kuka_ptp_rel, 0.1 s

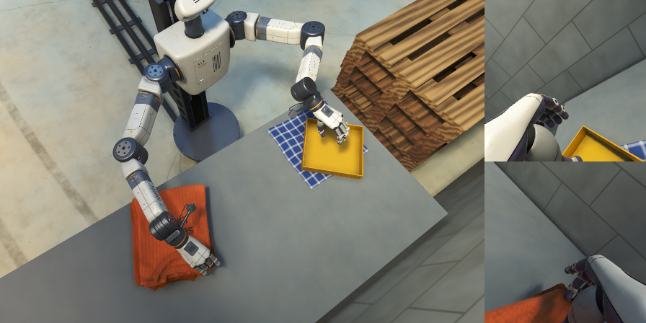R joints 83 57 -71 49 97 -51 -24, 724 -529 891, 23 4 -97, 96 16 24, 76, tips 14 -13 123, 21 102 125, 4 54 125, -12 54 122, -28 90 109. L joints 101 28 -88 87 41 -74 72, 727 113 1003, 42 5 -91, -90 -12 -42, 60, tips 15 -9 124, 21 -84 125, 4 -84 125, -12 -85 122, -28 -87 109. Torso joints 530. Base. Camera 881 -526 2006, -28 29 -91, 68 73 2

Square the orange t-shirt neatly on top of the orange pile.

R: PTP_REL {A1 0.22, A2 -0.69, A3 0.12, A4 -1.04, A5 -0.01, A6 -0.18, A7 -0.43}
R: GRIP(60.8)
R: SET_middle({middle_x 0.0, middle_y -2.2, middle_z 0.3})
R: SET_ring({ring_x 0.0, ring_y -1.5, ring_z 0.0})
L: GRIP(60.5)
